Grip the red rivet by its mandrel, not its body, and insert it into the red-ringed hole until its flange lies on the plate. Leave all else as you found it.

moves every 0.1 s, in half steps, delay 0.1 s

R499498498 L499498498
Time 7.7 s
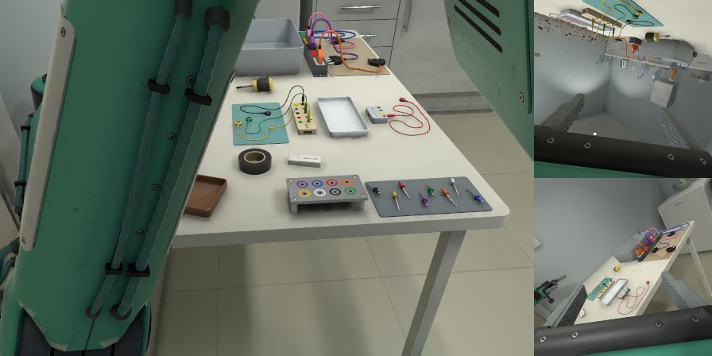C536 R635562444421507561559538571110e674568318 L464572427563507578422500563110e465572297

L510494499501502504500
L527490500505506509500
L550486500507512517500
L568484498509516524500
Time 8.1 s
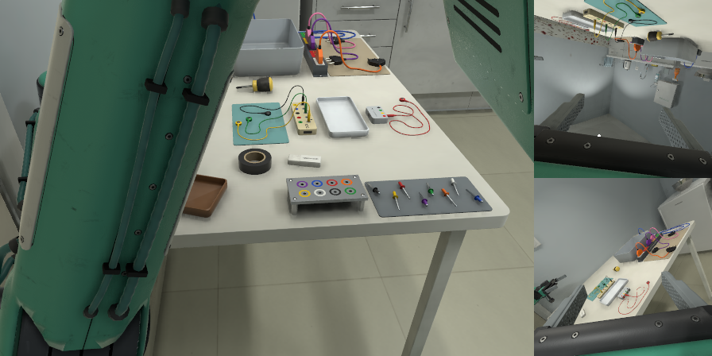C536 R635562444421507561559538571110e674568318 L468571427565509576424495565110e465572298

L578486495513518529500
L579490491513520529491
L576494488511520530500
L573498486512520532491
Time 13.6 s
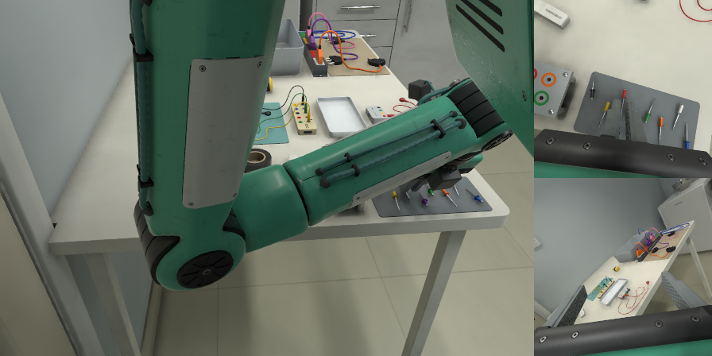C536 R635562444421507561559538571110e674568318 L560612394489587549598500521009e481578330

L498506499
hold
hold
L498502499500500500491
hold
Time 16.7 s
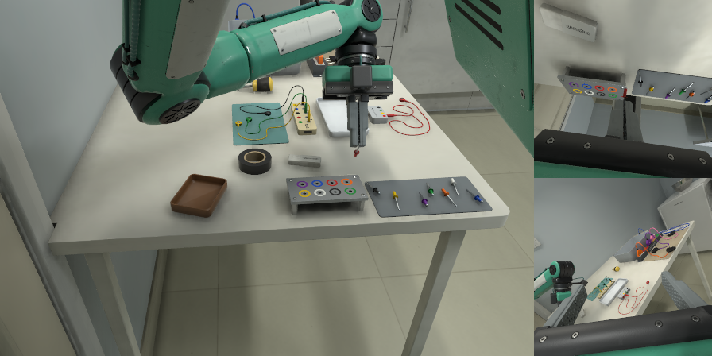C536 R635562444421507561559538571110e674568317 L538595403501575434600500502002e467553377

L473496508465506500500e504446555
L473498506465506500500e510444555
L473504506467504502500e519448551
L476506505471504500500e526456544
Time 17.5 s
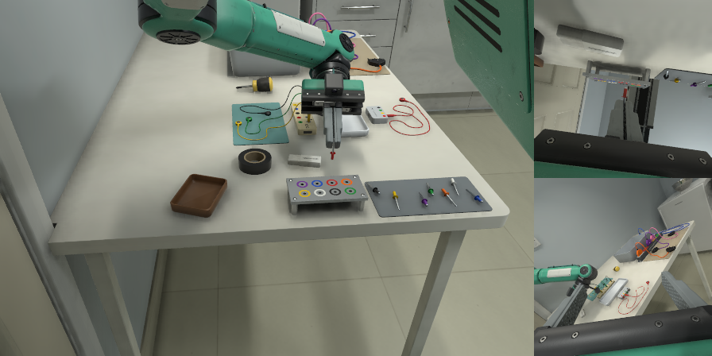C536 R635562444421507561559538571110e674568317 L528597406495540408600501495002e472534396

hold
L499498482e492492502
L497498461e478484503
L495500449e473482500
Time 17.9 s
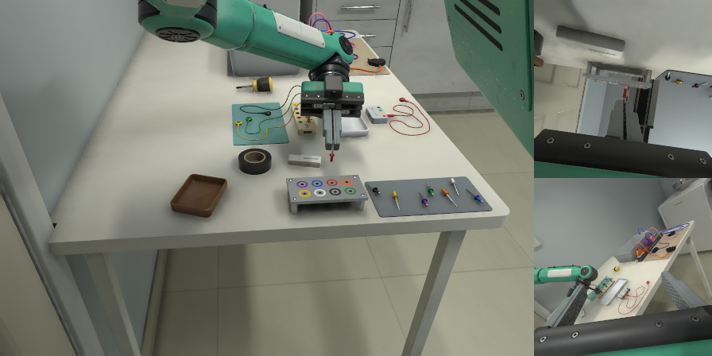C536 R635562444421507561559538571110e674568317 L528597404495540409600501495002e471534396

L495502447e475484499
L496504457e482492497
L498506473
hold
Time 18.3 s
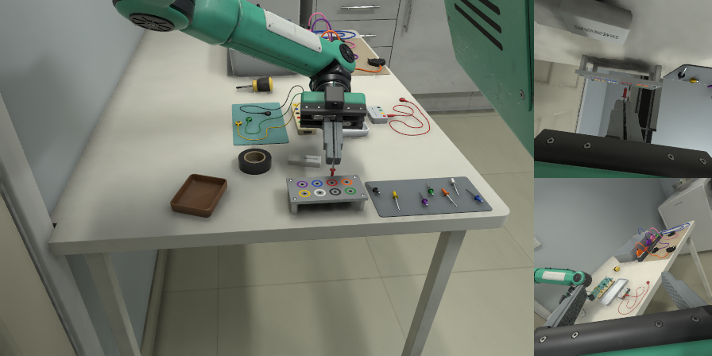C536 R635562444421507561559538571110e674568317 L528598394495540409600501495002e465530395

L499500496
hold
hold
L498500499
L498502499
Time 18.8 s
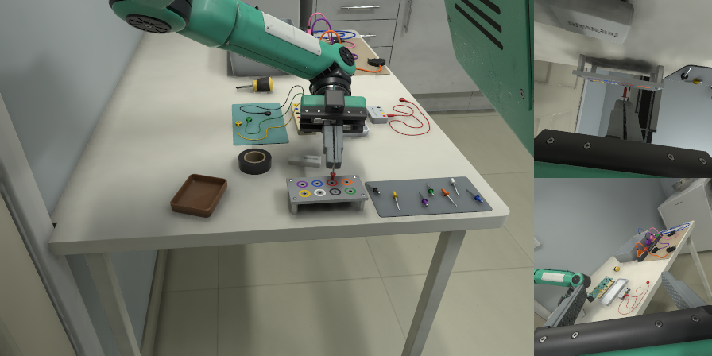C536 R635562444421507561559538571110e674568317 L527598393495540409600501495002e465531395

L498504499
L499506498
L499506498
L499504498
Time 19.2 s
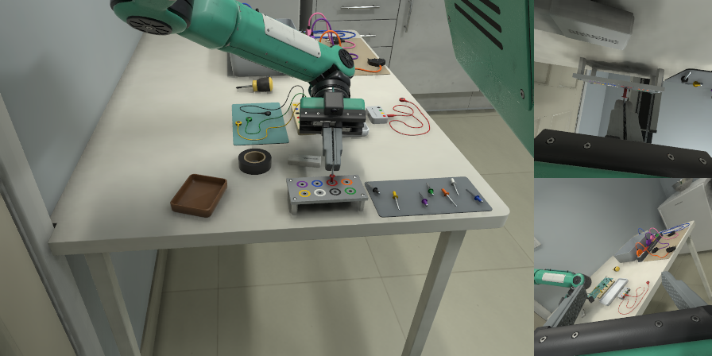C536 R635562444421507561559538571110e674568317 L527600393495540408600500495002e465531395

L499506498
L499508498
R499498498 L499508498
L499508498
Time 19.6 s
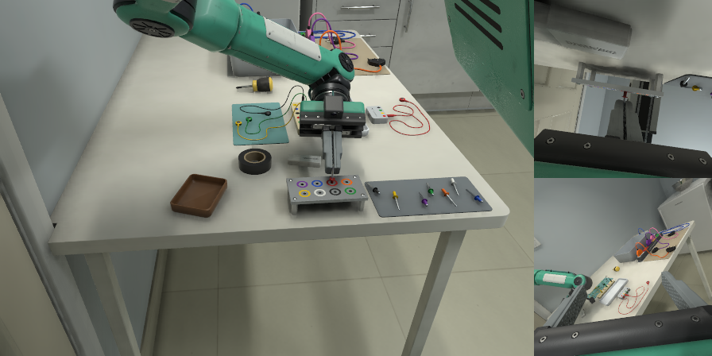C536 R635562444421507561559538571110e674568317 L527601393495540409600501495002e466532394

L499508498
L499506498
L499504498
L499502498
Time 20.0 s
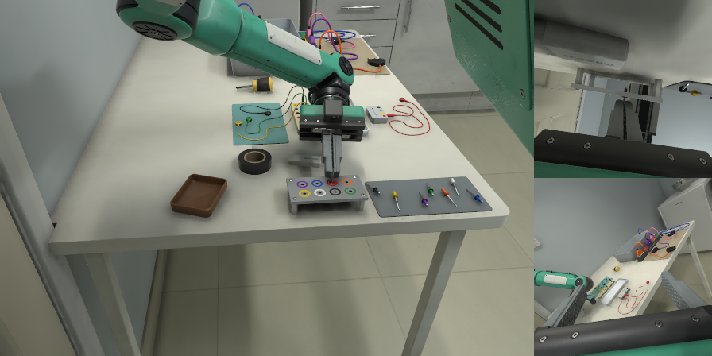C536 R635562444421507561559538571110e674568317 L527603393495540408600501495002e467533394

hold
hold
L499498498500500500500
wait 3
L499498498500500500512
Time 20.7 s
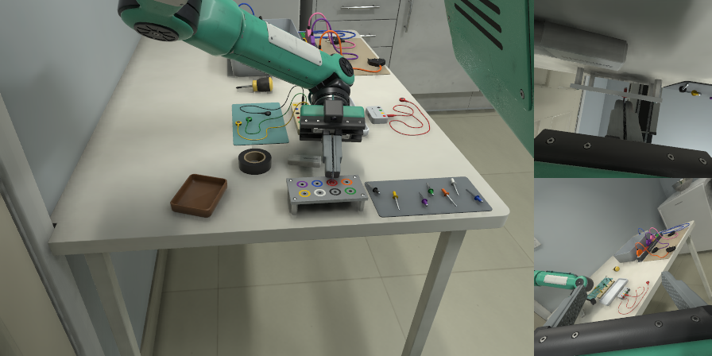C536 R635562444421507561559538571110e674568317 L527603393495540408600501495002e467533394

hold
hold
hold
L499498502502500499507
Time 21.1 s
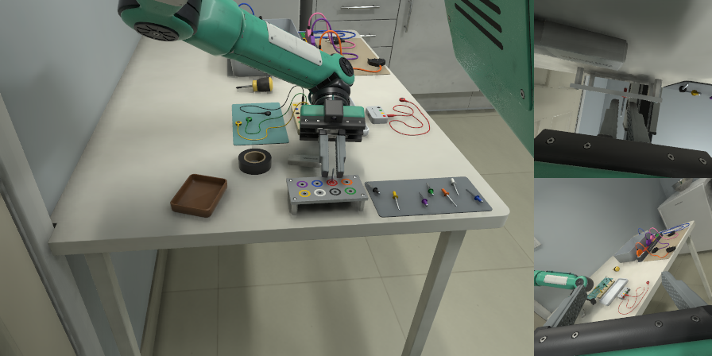C536 R635562444421507561559538571110e674568317 L527603393495539408600501495014e467533394

L500492513
L499482525500500500530e513486515
L501468537e519468528
L501456544500500500539e518456532
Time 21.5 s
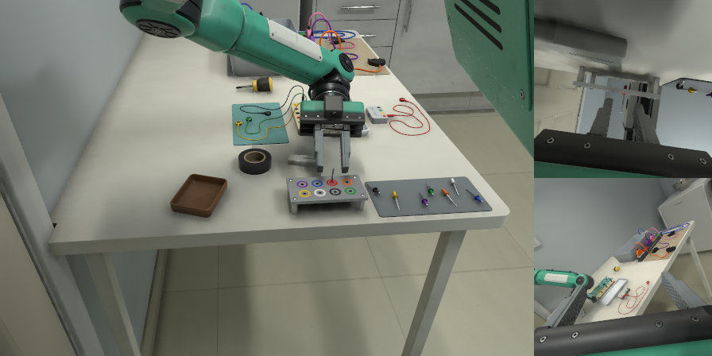C536 R635562444421507561559538571110e674568317 L528601396495540408600500495041e468532396

L501448546e519450534
L501452539500500500539e517458528
L500464527e515470521
L498478515e510480514
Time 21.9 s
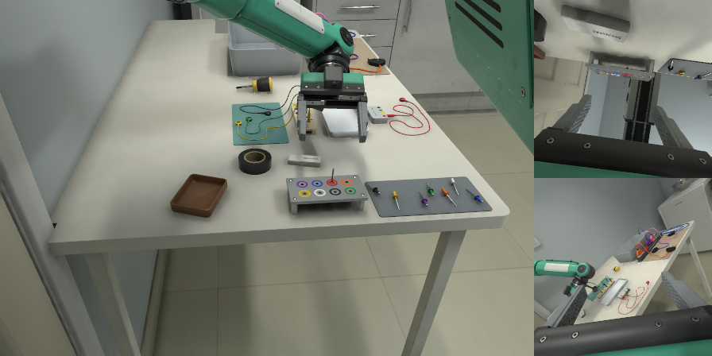C536 R635562444421507561559538571110e674568317 L528591406495540408600500495101e471522402

L500488506
hold
hold
hold
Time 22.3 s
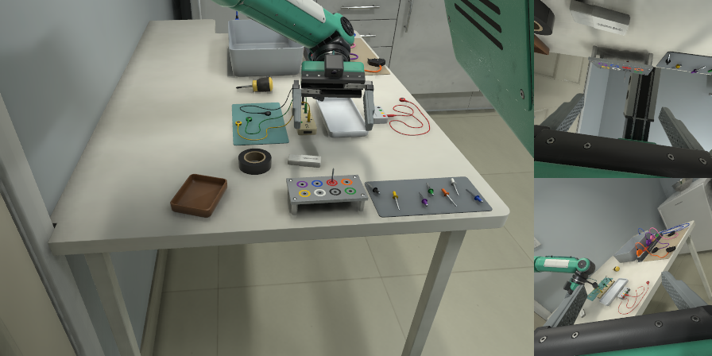C536 R635562444421507561559538571110e674568317 L528588408495540408600500495110e472519404

hold
hold
hold
hold
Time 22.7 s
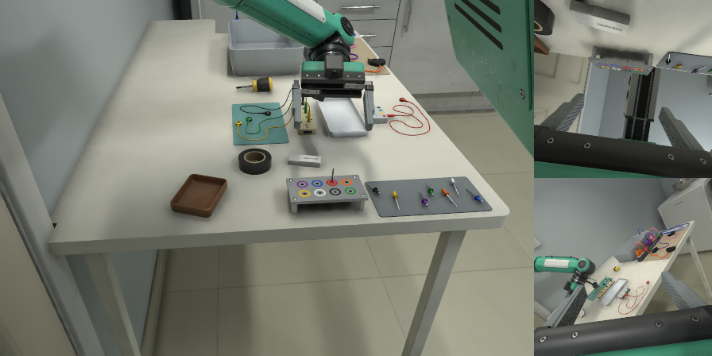C536 R635562444421507561559538571110e674568317 L528588408495540408600500495110e472519404

hold
hold
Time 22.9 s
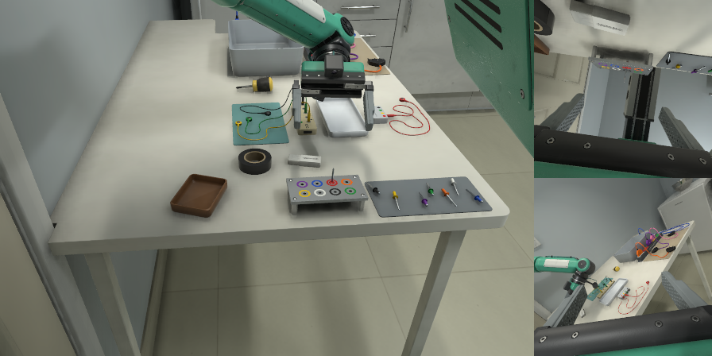C536 R635562444421507561559538571110e674568317 L528588408495540408600500495110e472519404

hold
hold
hold
hold
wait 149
done
